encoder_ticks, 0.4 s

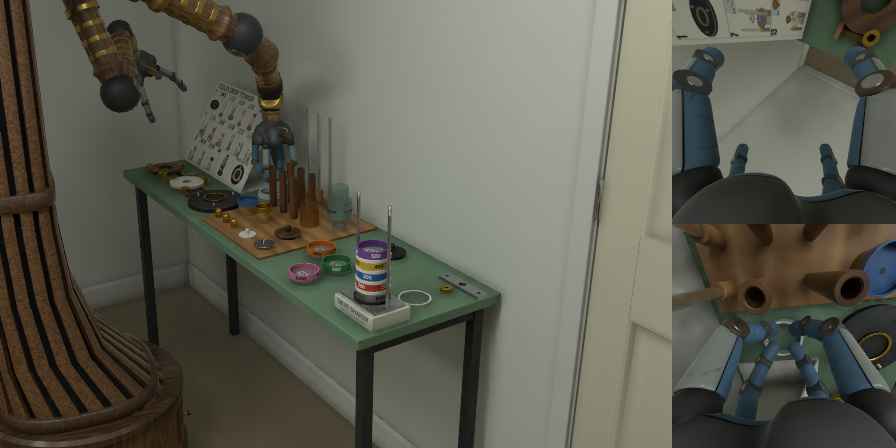R joints -2 63 -109 56 73 -65 -73, 655 95 69, 0 -9 -100, -77 64 -5, 27, tips 0 -23 179, 23 0 179, 0 23 179, -23 0 179. L joints -64 31 132 132 -5 -79 -10, 395 583 245, 39 42 -82, -23 -82 -53, 195, tips 0 110 179, 110 0 179, 0 -110 179, -110 0 179. Torso joints 532. Base. Camera -201 -2330 951, 37 85 -37, 92 -40 0
2028,2764,812,2686,2881,1306,1218,27,0,-23,179,23,0,179,0,23,179,-23,0,179,1324,2405,3548,3553,1989,1151,1940,195,0,110,179,110,0,179,0,-110,179,-110,0,179,532,0,0,2048

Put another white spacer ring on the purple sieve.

2020,2746,814,2657,2870,1326,1205,27,0,-23,179,23,0,179,0,24,179,-23,0,179,1325,2405,3548,3552,1990,1151,1940,195,0,110,179,110,0,179,0,-110,179,-110,0,179,532,0,0,2048
